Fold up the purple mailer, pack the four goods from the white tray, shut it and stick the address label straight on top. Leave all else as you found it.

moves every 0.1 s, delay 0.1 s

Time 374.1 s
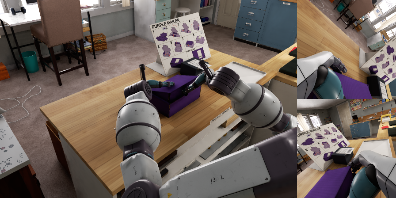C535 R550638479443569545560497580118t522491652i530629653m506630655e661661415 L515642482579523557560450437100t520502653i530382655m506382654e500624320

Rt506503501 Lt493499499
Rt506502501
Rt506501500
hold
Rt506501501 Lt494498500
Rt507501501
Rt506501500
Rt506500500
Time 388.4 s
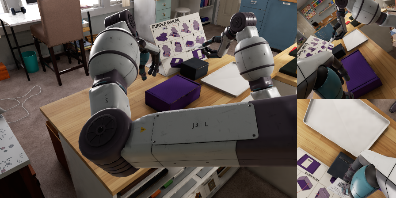C535 R573613535434527571518596481000t521549652i529564653m506565653e630650427 L499615461500600500432500427030t521468653i530417655m506417654e481587337

R480501462e498507482
R479506462499500499500e507509485
R480506462499499499500
R480505462499499499500
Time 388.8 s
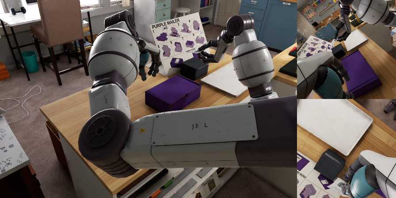C535 R564615519434528570520596480000t521549652i529564653m506565653e630654419 L499615461500600500432500427030t521468653i530417655m506417654e481587337

R479506461498499499500e483504468 L501501501
R478505461498499499500e480502466 L506506510
R478505461e481502465 L512512520
R479506462499499499500e483501464 L516515525500501500500
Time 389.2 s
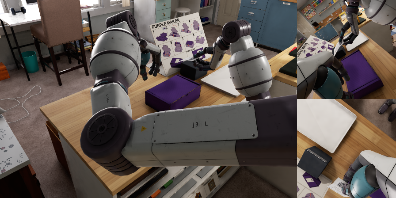C535 R556617503434530569521595478000t521549652i529564653m506565653e625655409 L501616464500600500432500426030t521468653i530417655m506417654e481588338

R480506463499499499500e484500464 L515514524
R479505462499499499500e485498463 L510507516
R479505460499499499500e486497462
R479504460499499499500e487496461
